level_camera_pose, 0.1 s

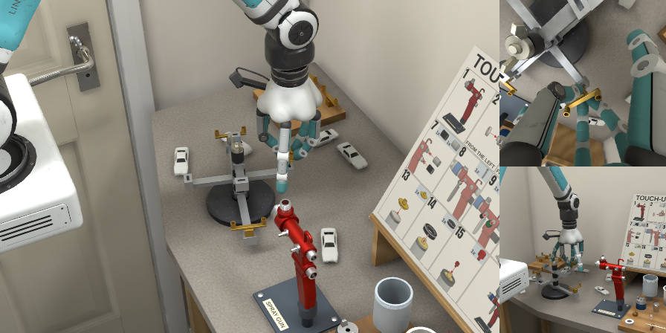R 28 920 1086, -1 100 -2, 99 2 14, 9, tips 0 -12 147, 89 -29 145, 7 11 146, -7 10 147, -89 -29 146. Base. Camera 1030, -3 66 75, 100 4 0
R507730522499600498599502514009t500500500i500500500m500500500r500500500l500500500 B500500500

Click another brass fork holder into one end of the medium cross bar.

R507732522499600498599502514000t500512493i501500500m496491495r504489494
